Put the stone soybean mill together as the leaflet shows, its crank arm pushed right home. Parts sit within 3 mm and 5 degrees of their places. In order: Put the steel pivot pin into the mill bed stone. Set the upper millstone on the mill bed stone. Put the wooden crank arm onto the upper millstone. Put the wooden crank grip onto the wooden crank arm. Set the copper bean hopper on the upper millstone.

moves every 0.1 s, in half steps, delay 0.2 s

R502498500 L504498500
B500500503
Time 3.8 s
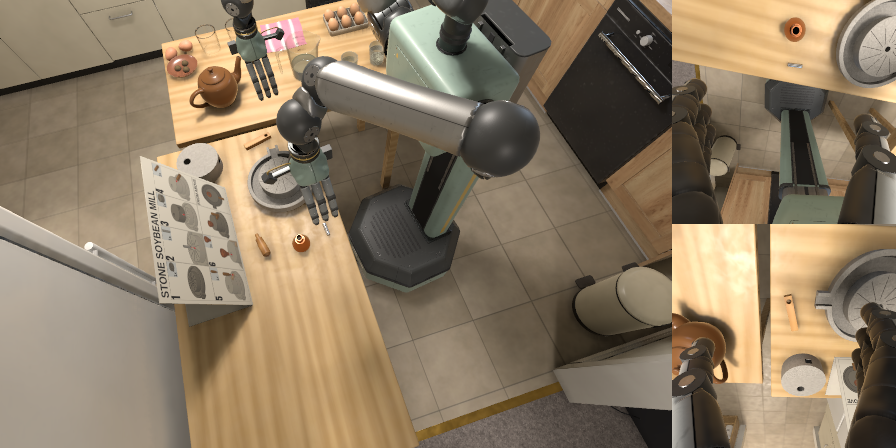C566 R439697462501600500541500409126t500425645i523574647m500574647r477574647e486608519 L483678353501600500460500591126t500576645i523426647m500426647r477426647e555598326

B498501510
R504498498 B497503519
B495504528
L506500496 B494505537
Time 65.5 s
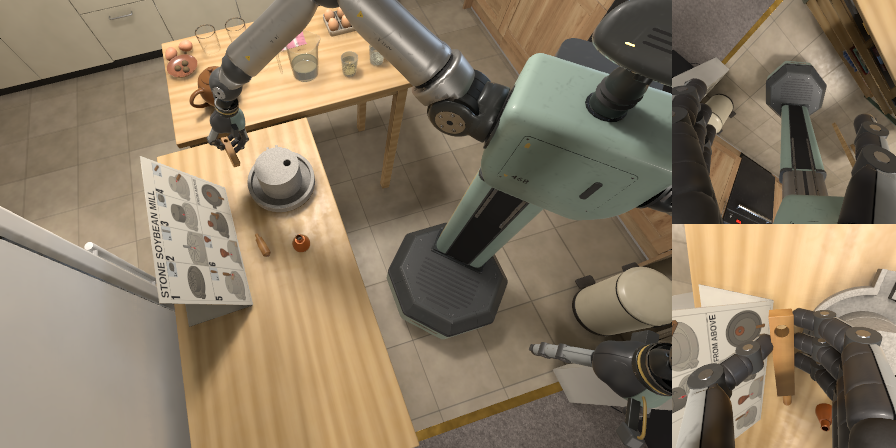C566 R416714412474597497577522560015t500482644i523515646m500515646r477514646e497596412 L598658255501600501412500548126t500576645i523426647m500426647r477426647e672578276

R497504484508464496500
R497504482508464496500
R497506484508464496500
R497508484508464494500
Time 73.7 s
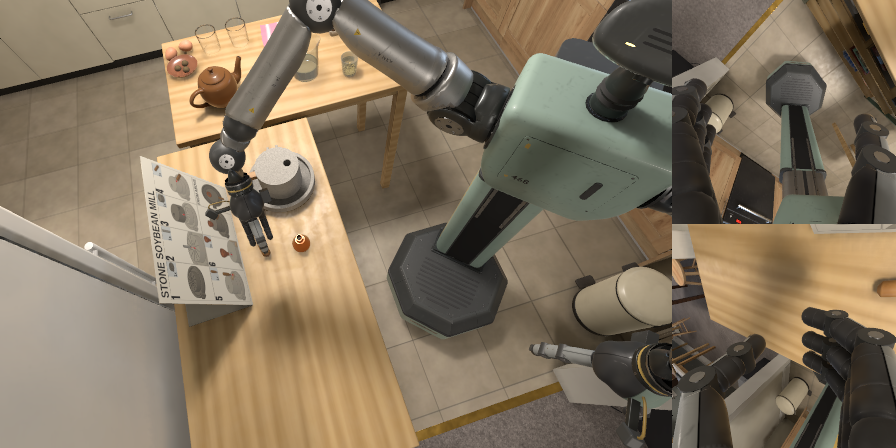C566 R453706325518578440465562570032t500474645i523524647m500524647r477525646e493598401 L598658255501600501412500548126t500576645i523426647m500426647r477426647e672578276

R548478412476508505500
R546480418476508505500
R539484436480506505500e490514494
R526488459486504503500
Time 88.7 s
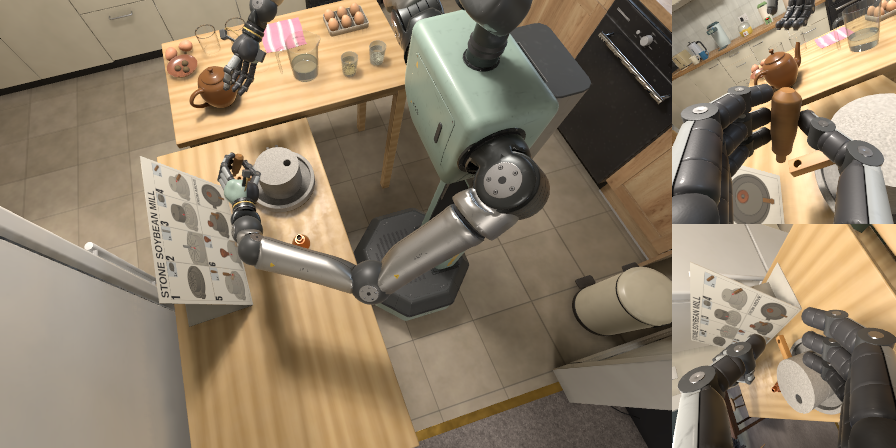C566 R418700456451562438517576563032t500474645i523524647m500524647r477525646e509601511 L425712395472512595589541520022t500521645i523482646m500482647r477482646e518700304

L492502502521482473500
L492500502521480473500
L494504502521480475500
L496516502519484477500
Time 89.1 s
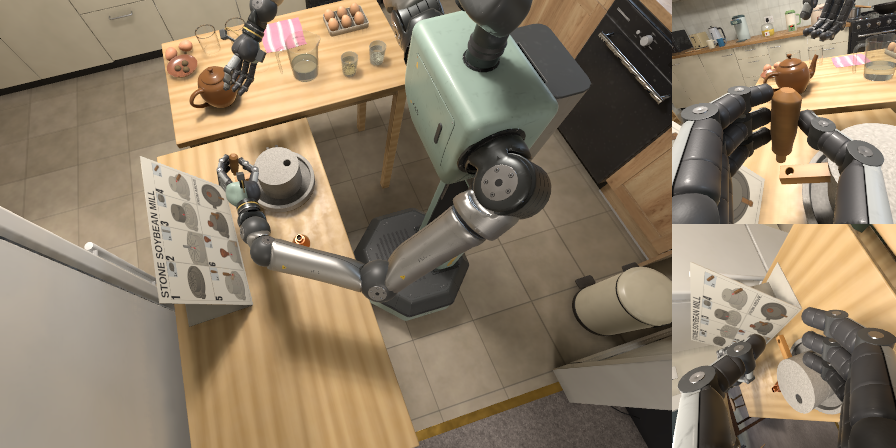C566 R418700456451562438517576563032t500474645i523524647m500524647r477525646e509601511 L422712396462505592591518537022t500521645i523482646m500482647r477482646e524708308

L496530502517486481500
L498540502509490488500
L500538500504496496500
L502522498
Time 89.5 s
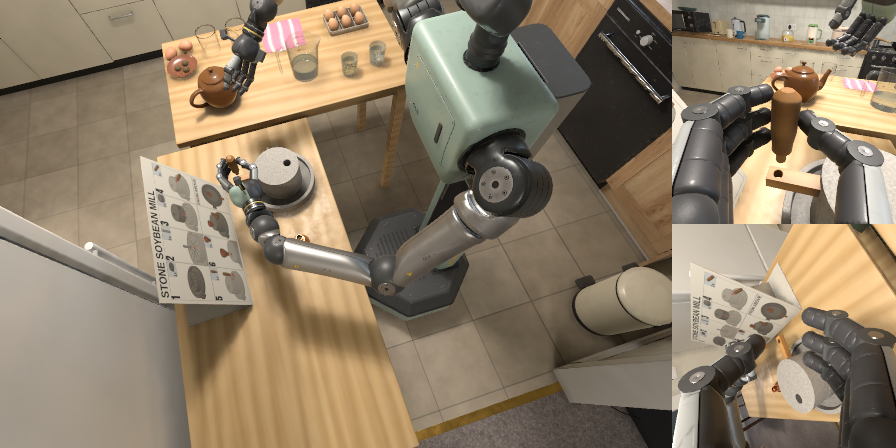C566 R418700456451562438517576563032t500474645i523524647m500524647r477525646e509601511 L420717396451500587587498549022t500521645i523482646m500482647r477482646e529714313

L502508498
hold
hold
L500502502
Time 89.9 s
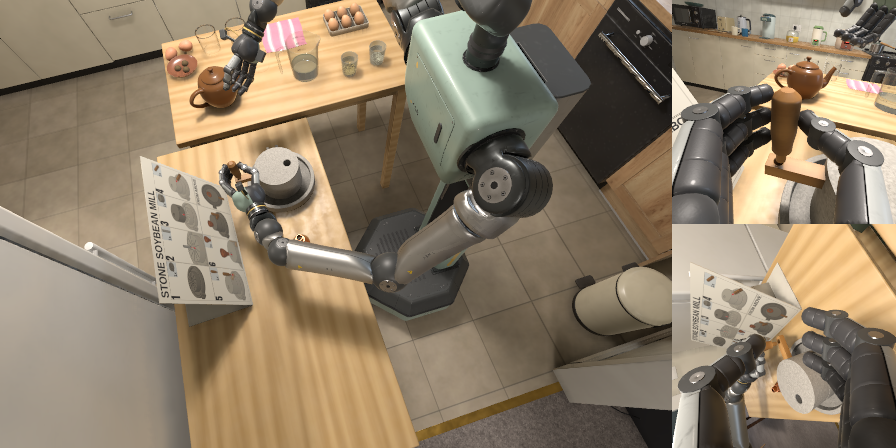C566 R418700456451562438517576563032t500474645i523524647m500524647r477525646e509601511 L420722396451499587587497549022t500521645i523482646m500482647r477482646e529715314

L498508504
L498510502
L502510500
L504510500
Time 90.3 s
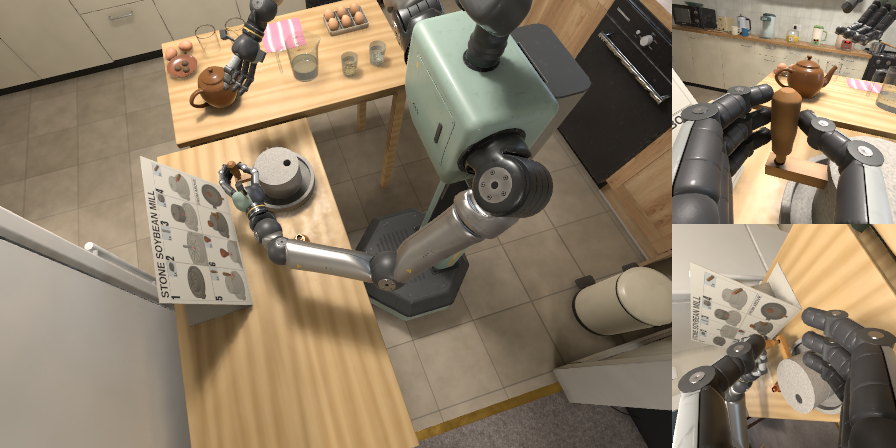C566 R418700456451562438517576563032t500474645i523524647m500524647r477525646e509601511 L419724397450499587587497550022t500521645i523482646m500482647r477482646e529714315

L504514500
L504514500
L504514500m500507498r500505499
hold
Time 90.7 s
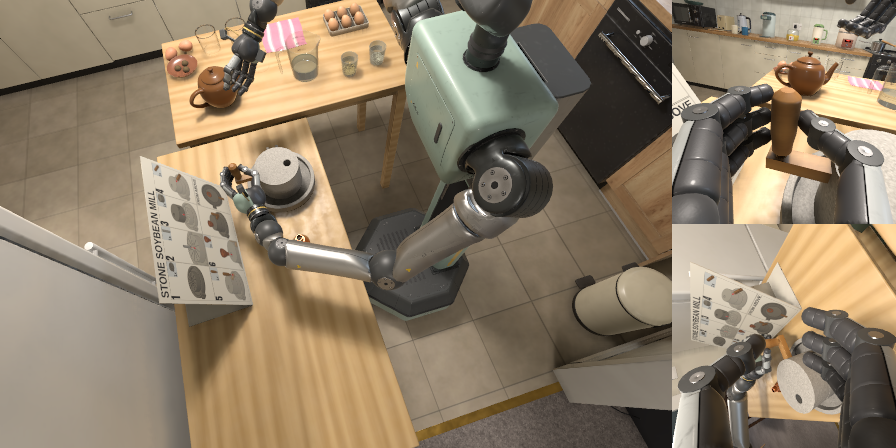C566 R418700456451562438517576563032t500474645i523524647m500524647r477525646e509601511 L419727397450499587587497549022t500521645i523482646m500482647r477482646e528714316

hold
hold
Lt500491497i500505499m500506498r500504499
Lt500496499i500502500m500503499r500502500
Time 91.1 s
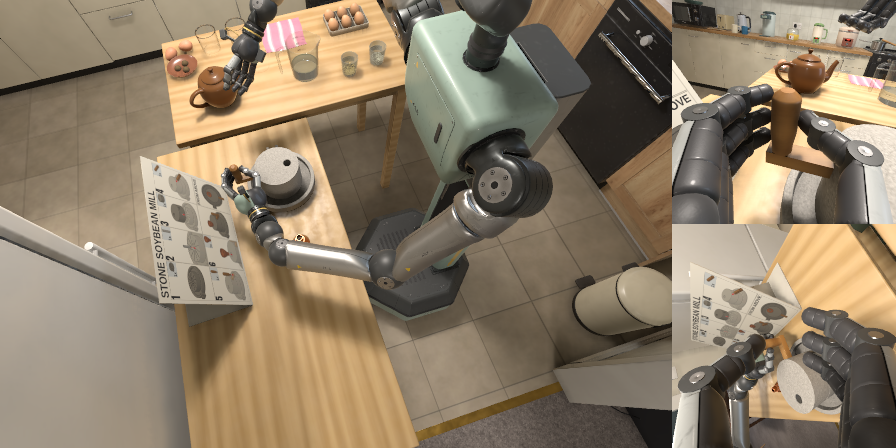C566 R418700456451562438517576563032t500474645i523524647m500524647r477525646e509601511 L419728397450499587587497549021t500521645i523482646m500482647r477482647e528714316

Lt500501500i500499500m500499500r500500499
Lr500499500
Lt500501500m500499500
Li500499500m500499500r500499500
Lt500502500i500498500m500498500r500498500
